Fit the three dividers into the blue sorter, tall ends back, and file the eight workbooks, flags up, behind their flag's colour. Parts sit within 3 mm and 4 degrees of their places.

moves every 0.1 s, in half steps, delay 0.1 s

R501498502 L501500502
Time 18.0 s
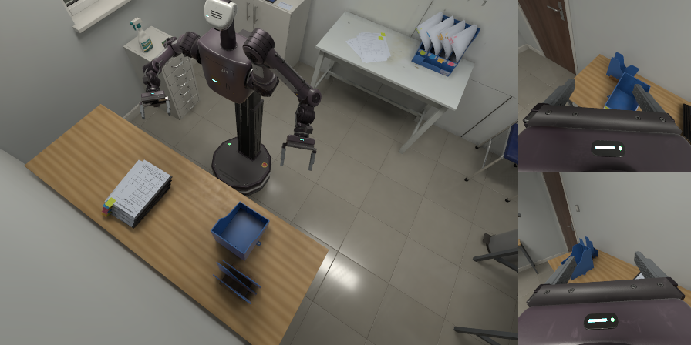C563 R385759453525507403403499475110e384771593 L547743377486550415401490511110e506660456

B501502501
B504507505
B508513511
L505502495 B513520516
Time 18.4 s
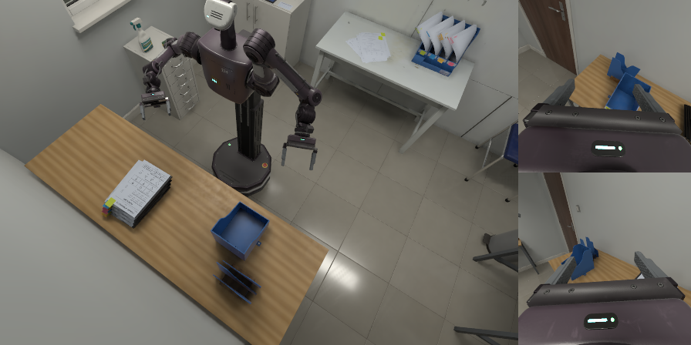C563 R386759451526507404403499474110e384771591 L549743376487550414401490510110e507660455

B517527521
B520533526
B523538530
B526543534
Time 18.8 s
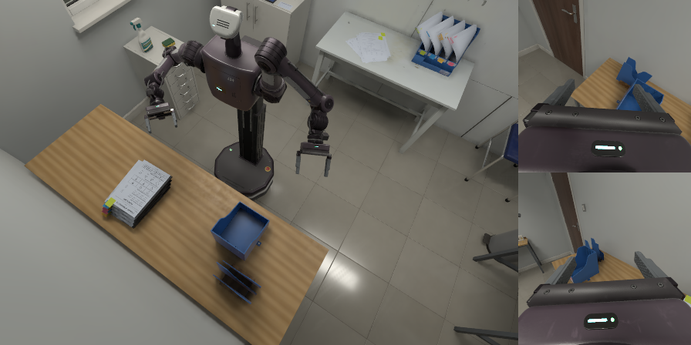C563 R399759431532507406405499468110e385771573 L566743367492550414401490503110e517660444

B529547537
B531551540
B532555542
B533558545
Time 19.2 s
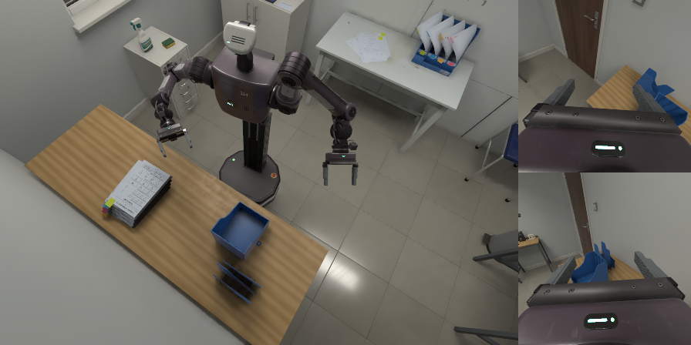C563 R421759400543507410410499457110e392771540 L595743356503550413401490491110e537660427

B535559546
R505498503 B536560547
B535560547
B535560547
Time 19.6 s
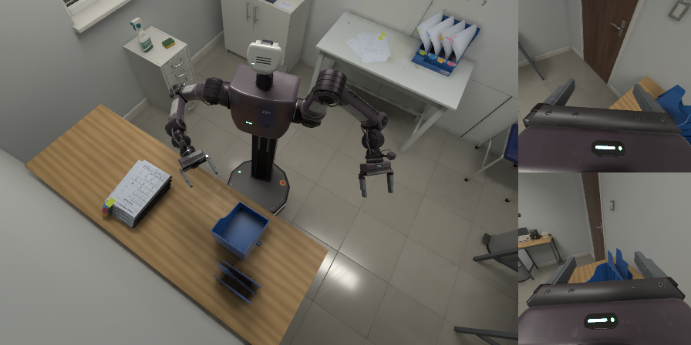C563 R455759365555507417417499444110e405771501 L633743347515550415403490477110e564660410

B534559546
B534557545
B532554542
B530550539
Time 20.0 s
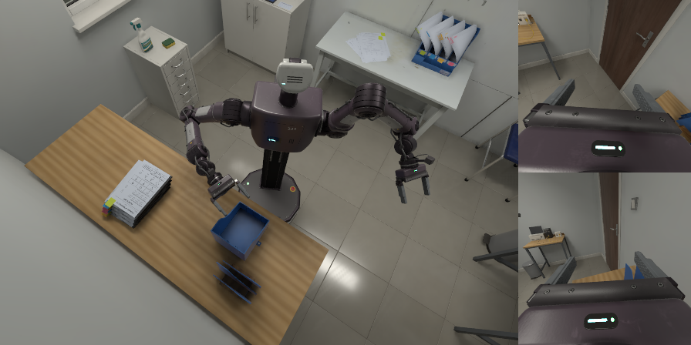C563 R492759337567507426426499433110e423771464 L670743343527550418407490464110e594660396

B527546536
B525541533
B522537529
B519531525
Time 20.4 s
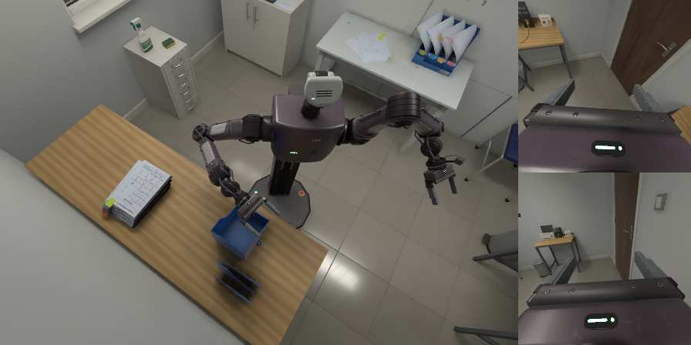C563 R523759319574507433433499426110e442771437 L700744344535550421412490454110e619660388

B515524520
B512518515
B508512509
hold
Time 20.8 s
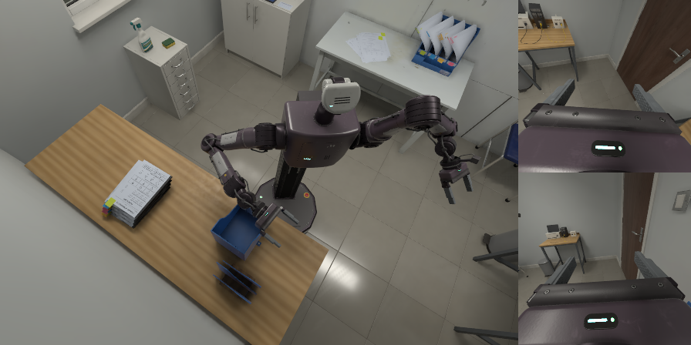C563 R540759310578507438437499422110e453771422 L715744346540550423414490449110e633660385

hold
hold
hold
hold
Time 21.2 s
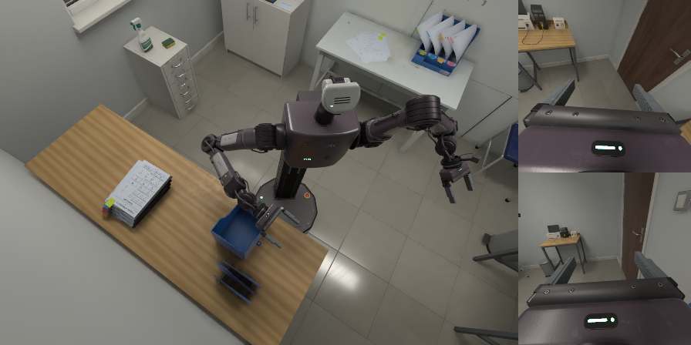C563 R539759311578507438438499422110e454771421 L714743347540550423414490449110e634660385

hold
hold
hold
hold
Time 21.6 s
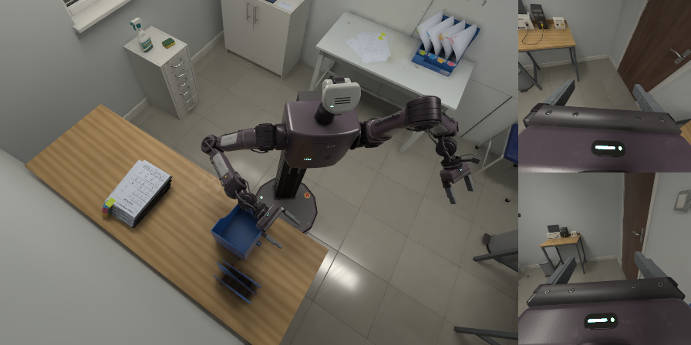C563 R540759310578507438438499422110e454771420 L715744346540550423414490449110e634660385

R490506491504494499460
R480518474513488499460
R466532456518482501460
R452544446520478503500
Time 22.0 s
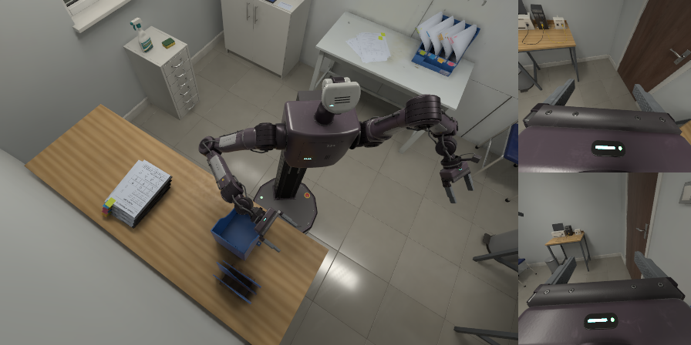C563 R537762306582510443443504418110e452769416 L715743347540550423414490449110e635660385

R442552444521480507500
R435558448519484513460
R429564455518486517460
R424570460515490521460e501480432
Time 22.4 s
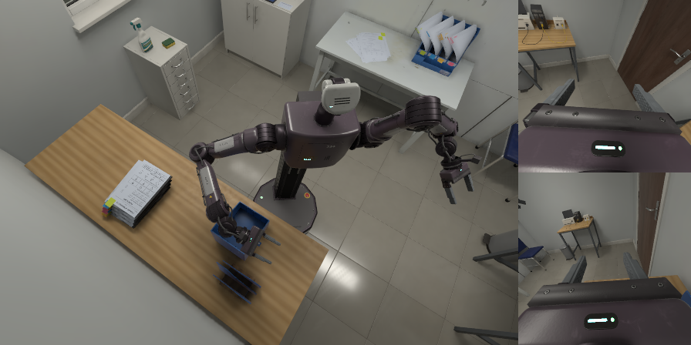C563 R524774293588524458455514412062e446758401 L715743346540550423414490449110e635660385

R423576461514494526464e513500435
R424582466513496530500e515496436
R423584470511502536500e511486449
R424588476508508539500
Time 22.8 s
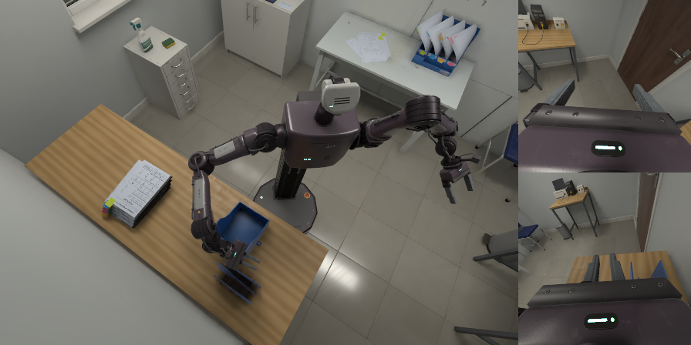C563 R506792285583545466456515412019e447754387 L715743346540550423414490449110e634660385

R433578487506510539500
R448564495506510534500
R465544499504510526500
R479528501502508517500
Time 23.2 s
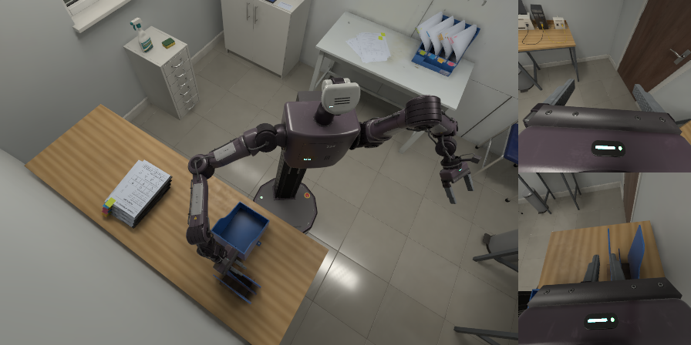C563 R493808282565566464447506416019e448752382 L715743346540550423414490449110e635660385

R489516501501506511500
R498504501
hold
hold
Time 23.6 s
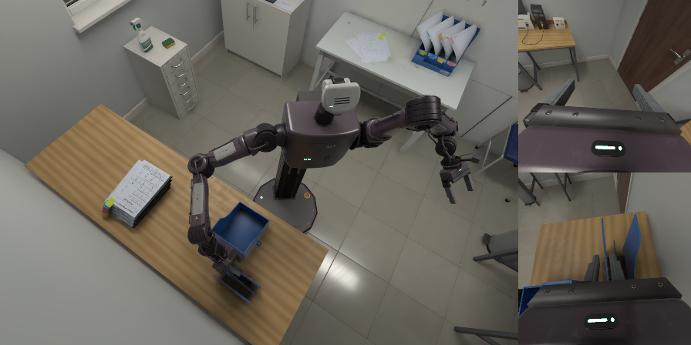C563 R490811282560571462444503418019e447752383 L715743346540550423414490449110e635660385

hold
hold
R501496504
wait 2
R518512494
R533526484500498500500
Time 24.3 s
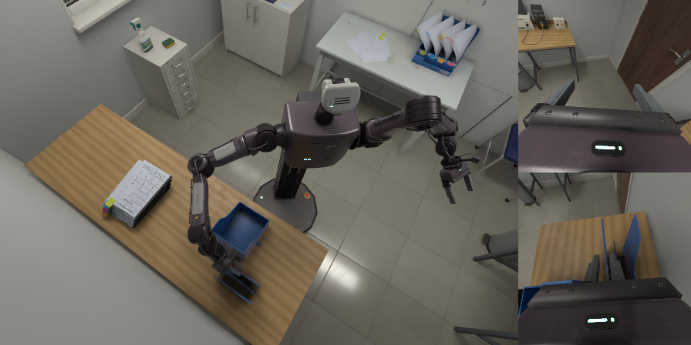C563 R490811282560571462444503418019e447752383 L715743346540550423414490449110e635660385

R545542477
R551552472
R553554470
R548550475
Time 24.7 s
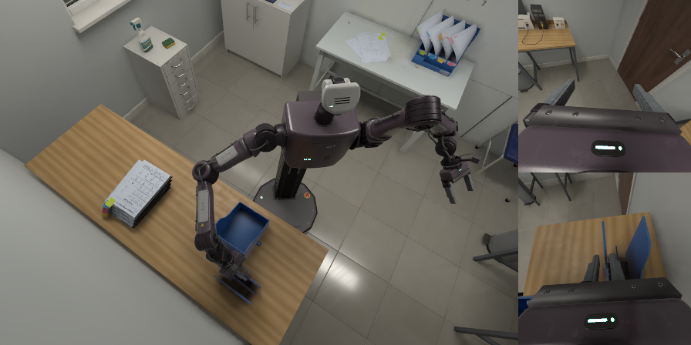C563 R499820276560571463444504417019e452758376 L715743346540550423414490449110e635660385

R538540481
R526528488
R513512497500500500500
R504500501
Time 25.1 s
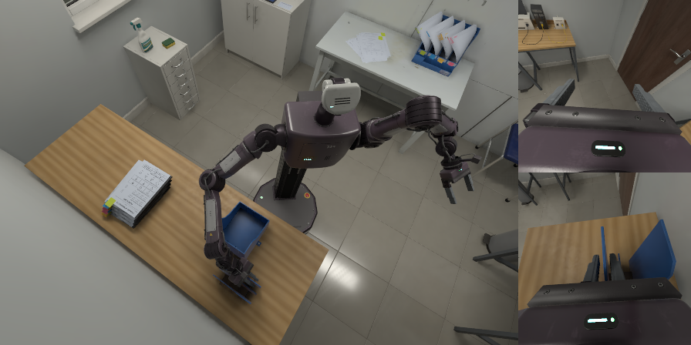C563 R507829271560571463444504417019e459764371 L715743346540550423414490449110e635660385

R499498502
hold
R501498502500500500482
hold
hold
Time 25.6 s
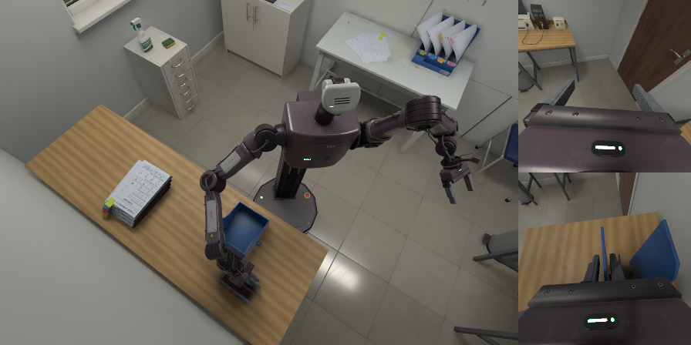C563 R508830271560571463444504417019e459764370 L715743346540550423414490449110e635660385

hold
hold
hold
R499494504
R499476502
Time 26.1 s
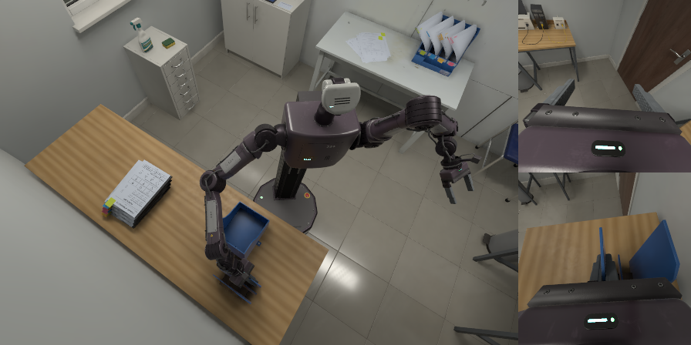C563 R508830271560571463445504417004e459764370 L715743346540550423414490449110e635660385

R499452502
R500428500
R500412500
R498392499
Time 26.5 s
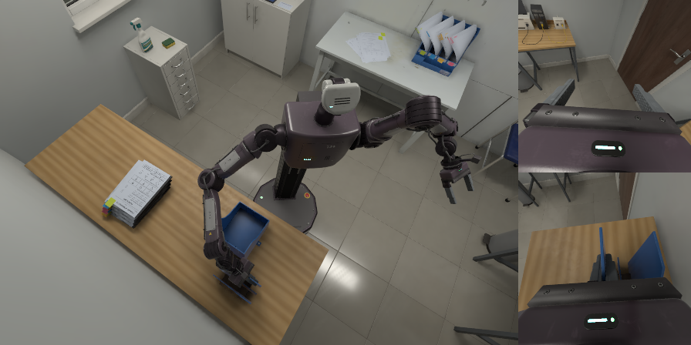C563 R508821271560571463444504417004e457761371 L715743346540550423414490449110e635660385

R498376499
R499368498 L501500502
R499370498
R500386500e495448480
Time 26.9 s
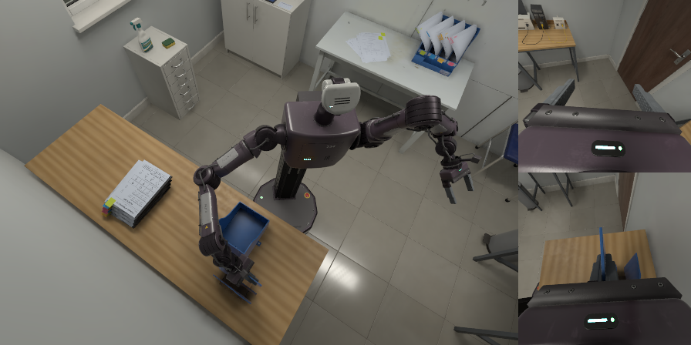C563 R507795270560571463444504417004e454753369 L715743346540550423414490449110e635660385

R500406500e493442486
R498430501e496454491
R499456502e500470492
R499478502e500480492
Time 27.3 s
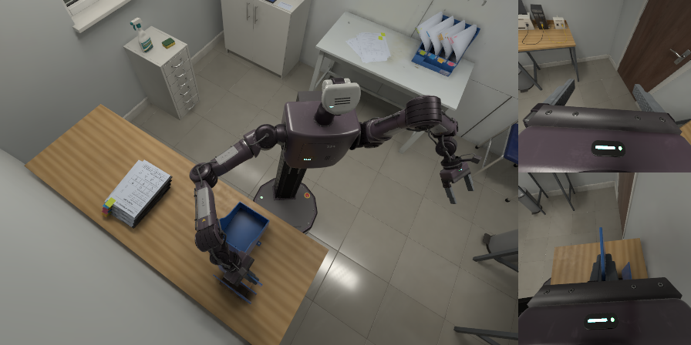C563 R507774270560571463444504417004e452742367 L715743346540550423414490449110e635660385

Re501490496
R501496502
hold
hold
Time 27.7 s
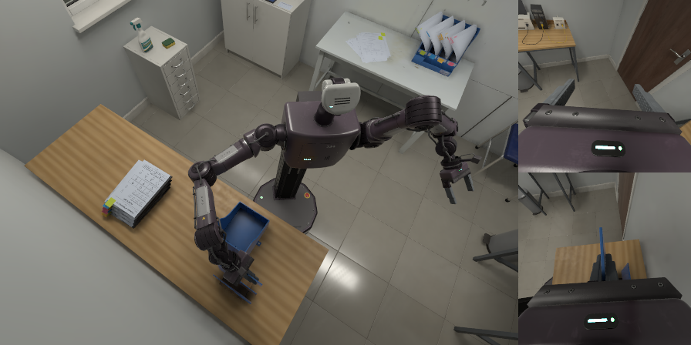C563 R506771269560570463445504417004e452739367 L715743346540550423414490449110e635660385

hold
hold
hold
R501500504
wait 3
B498501496
